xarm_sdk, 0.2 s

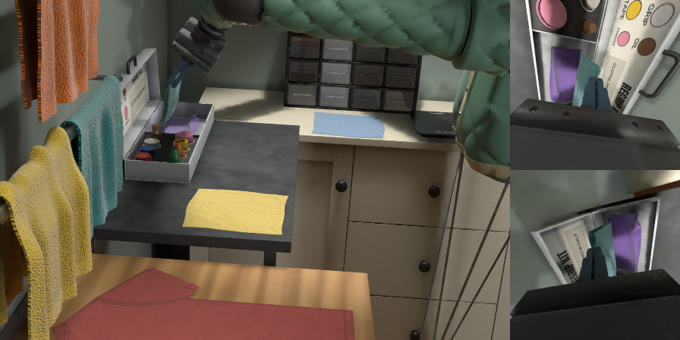R 833 -381 161, 54 1 -84, -84 -2 -54, 2. L 831 -241 160, 54 1 -84, 84 1 54, 2. Base. Camera 476 1702 708, 7 -93 -37, -100 -9 4
right.set_servo_cartesian([833.0, -381.4, 160.5, -147.1, -0.3, -88.9])
right.set_gripper_position(16)
left.set_servo_cartesian([831.0, -241.4, 160.1, 147.2, -0.3, 91.1])
left.set_gripper_position(16)
base.move(0.0, 0.0, 0.0)

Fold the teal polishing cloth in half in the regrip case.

right.set_servo_cartesian([854.8, -381.3, 145.0, -142.1, -0.1, -88.9])
right.set_gripper_position(23)
left.set_servo_cartesian([852.9, -241.2, 143.7, 142.6, -0.1, 91.1])
left.set_gripper_position(23)
